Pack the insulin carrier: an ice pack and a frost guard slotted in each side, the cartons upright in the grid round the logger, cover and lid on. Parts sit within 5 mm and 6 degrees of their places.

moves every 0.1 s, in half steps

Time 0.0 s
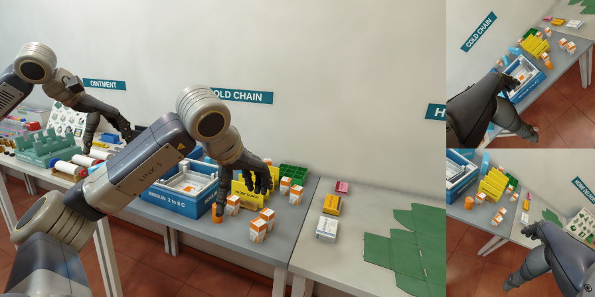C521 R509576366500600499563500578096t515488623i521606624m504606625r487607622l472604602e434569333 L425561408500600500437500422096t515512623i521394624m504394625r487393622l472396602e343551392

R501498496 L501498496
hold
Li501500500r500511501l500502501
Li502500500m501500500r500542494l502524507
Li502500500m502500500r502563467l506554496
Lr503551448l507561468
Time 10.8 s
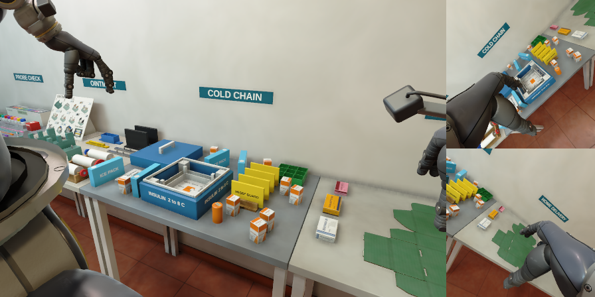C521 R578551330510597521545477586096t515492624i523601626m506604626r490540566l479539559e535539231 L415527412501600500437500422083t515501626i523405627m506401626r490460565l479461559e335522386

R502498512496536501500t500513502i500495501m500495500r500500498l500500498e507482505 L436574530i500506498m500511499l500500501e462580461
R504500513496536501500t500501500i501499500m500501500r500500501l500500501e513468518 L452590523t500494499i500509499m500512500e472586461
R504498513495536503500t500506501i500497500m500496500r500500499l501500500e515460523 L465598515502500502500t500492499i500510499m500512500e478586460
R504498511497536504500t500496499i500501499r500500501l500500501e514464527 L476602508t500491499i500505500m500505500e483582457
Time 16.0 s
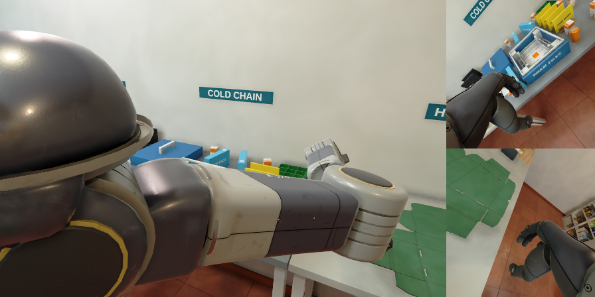C521 R584613379500600501582501443046t515517624i523577625m506578625r490540566l478539559e541548319 L393586435500600500444500417048t515485624i523422625m506421626r490460566l479461560e327570367

B545523535
B549525538
B552526540
B554527541
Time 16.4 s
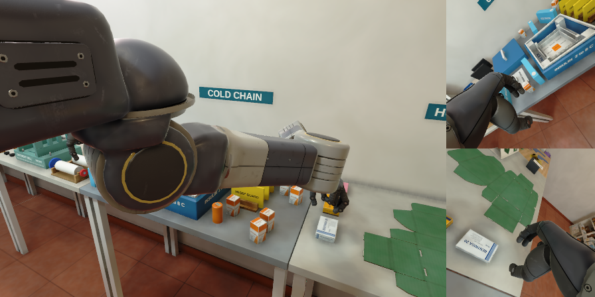C521 R576613421500600500588500453046t515517624i523577625m506578625r490540566l478539559e541548357 L380586455500600500454500411048t515485624i523422625m506421626r490460566l479461560e322570379

B555528542
B556529543
B555529543
B554528542
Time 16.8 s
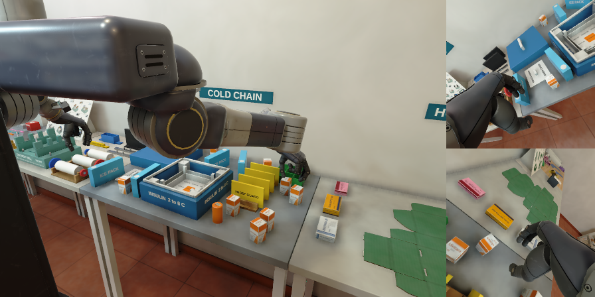C521 R562613468500600500594500465046t515517624i523577625m506578625r490540566l478539559e535548399 L363586476500600500466500406048t515485624i523422625m506421626r490460566l479461560e316570393

B553527541
B551526539
B548524537
B544522534
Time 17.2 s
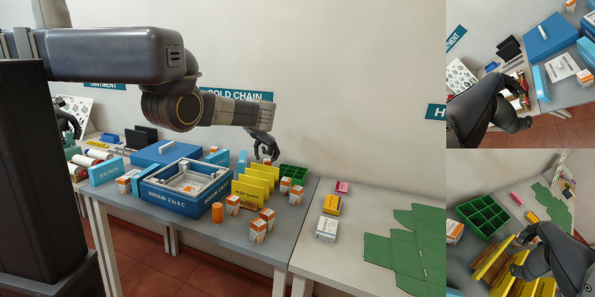C521 R543613509500600500597500477046t515517624i523577625m506578625r490540566l478539559e525548438 L345586493500600500478500403048t515485624i523422625m506421626r490460566l479461560e308570405

B540520530
B534517526
B529514522
B523511518
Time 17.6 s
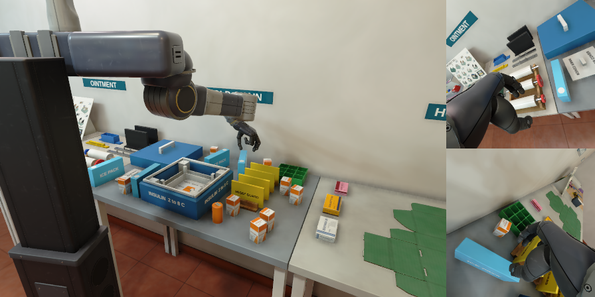C521 R527613536500600500599500485046t515517624i523577625m506578625r490540566l478539559e516548463 L331586504500600500486500401048t515485624i523422625m506421626r490460566l479461560e302570412

B517508513
B510505508
hold
hold
